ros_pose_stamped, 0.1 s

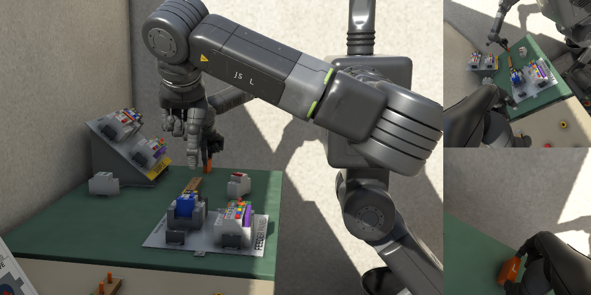R 455 -399 46, 0 0 -100, -12 -99 0, 25, tips 15 18 124, 15 73 125, 6 43 72, -10 40 64, -21 40 57. L 313 435 283, 0 -1 -100, -17 99 -1, 33, tips 15 -13 124, 15 -79 125, 7 -43 74, -10 -41 66, -21 -39 60. Base. Camera 160 1099 458, 16 -96 -23, -99 -16 1
right_pose: {position: {x: 0.4553, y: -0.3987, z: 0.0462}, orientation: {x: 0.998, y: -0.062, z: 0.002, w: 0.000}}
right_gripper: {position: 0.0253}
right_thumb: {thumb_x: 0.0153, thumb_y: 0.0179, thumb_z: 0.1241}
right_index: {index_x: 0.0151, index_y: 0.0731, index_z: 0.1254}
right_middle: {middle_x: 0.0064, middle_y: 0.0433, middle_z: 0.0718}
right_ring: {ring_x: -0.0101, ring_y: 0.0403, ring_z: 0.0640}
right_little: {little_x: -0.0211, little_y: 0.0396, little_z: 0.0573}
left_pose: {position: {x: 0.3129, y: 0.4347, z: 0.2835}, orientation: {x: 0.086, y: -0.996, z: 0.003, w: 0.001}}
left_gripper: {position: 0.0331}
left_thumb: {thumb_x: 0.0152, thumb_y: -0.0132, thumb_z: 0.1245}
left_index: {index_x: 0.0148, index_y: -0.0794, index_z: 0.1250}
left_middle: {middle_x: 0.0066, middle_y: -0.0433, middle_z: 0.0738}
left_ring: {ring_x: -0.0098, ring_y: -0.0407, ring_z: 0.0663}
left_little: {little_x: -0.0211, little_y: -0.0395, little_z: 0.0597}
base: {forward: 0.0000, left: 0.0000, turn_left: 0.000}

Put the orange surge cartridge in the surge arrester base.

right_pose: {position: {x: 0.4556, y: -0.3987, z: 0.0547}, orientation: {x: 0.998, y: -0.062, z: 0.002, w: 0.000}}
right_gripper: {position: 0.0103}
right_thumb: {thumb_x: 0.0162, thumb_y: 0.0316, thumb_z: 0.1221}
right_index: {index_x: 0.0170, index_y: 0.0592, index_z: 0.1224}
right_middle: {middle_x: 0.0064, middle_y: 0.0433, middle_z: 0.0690}
right_ring: {ring_x: -0.0102, ring_y: 0.0403, ring_z: 0.0611}
right_little: {little_x: -0.0202, little_y: 0.0394, little_z: 0.0550}
left_pose: {position: {x: 0.3129, y: 0.4348, z: 0.2835}, orientation: {x: 0.086, y: -0.996, z: 0.003, w: 0.001}}
left_gripper: {position: 0.0335}
left_thumb: {thumb_x: 0.0152, thumb_y: -0.0134, thumb_z: 0.1245}
left_index: {index_x: 0.0148, index_y: -0.0791, index_z: 0.1250}
left_middle: {middle_x: 0.0066, middle_y: -0.0433, middle_z: 0.0740}
left_ring: {ring_x: -0.0098, ring_y: -0.0407, ring_z: 0.0657}
left_little: {little_x: -0.0217, little_y: -0.0396, little_z: 0.0592}
base: {forward: 0.0000, left: -0.0001, turn_left: 0.000}
